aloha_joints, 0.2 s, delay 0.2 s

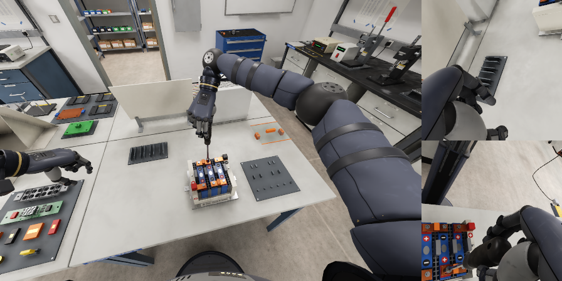R joints 93 10 -89 59 128 -102 -101, 514 -10 303, 0 0 -100, -91 42 0, 27, tips 15 25 124, 24 67 125, 7 66 125, -10 40 65, -21 39 59. L joints 110 105 -112 122 97 -55 -21, 390 401 243, 0 0 -100, -82 57 0, 19, tips 15 -23 125, 16 -70 125, 6 -43 74, -10 -40 66, -21 -39 59. Torso joints 866. Base. Camera 129 -4 676, 67 -4 -74, -5 -100 0
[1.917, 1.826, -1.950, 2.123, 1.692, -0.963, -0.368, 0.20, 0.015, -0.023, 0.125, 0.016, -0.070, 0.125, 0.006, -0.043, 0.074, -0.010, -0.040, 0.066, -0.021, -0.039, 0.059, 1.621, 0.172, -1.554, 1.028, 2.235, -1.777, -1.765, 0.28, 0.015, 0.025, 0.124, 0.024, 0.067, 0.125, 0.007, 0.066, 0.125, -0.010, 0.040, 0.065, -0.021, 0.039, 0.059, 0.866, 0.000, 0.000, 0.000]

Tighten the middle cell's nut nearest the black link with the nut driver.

[1.918, 1.827, -1.947, 2.126, 1.692, -0.967, -0.365, 0.19, 0.016, -0.023, 0.125, 0.015, -0.070, 0.125, 0.006, -0.044, 0.074, -0.010, -0.040, 0.066, -0.021, -0.039, 0.059, 1.635, 0.398, -1.571, 1.342, 2.221, -1.352, -1.196, 0.11, 0.017, 0.043, 0.120, 0.023, 0.058, 0.123, 0.006, 0.058, 0.122, -0.010, 0.040, 0.061, -0.020, 0.040, 0.055, 0.865, 0.000, 0.000, 0.000]
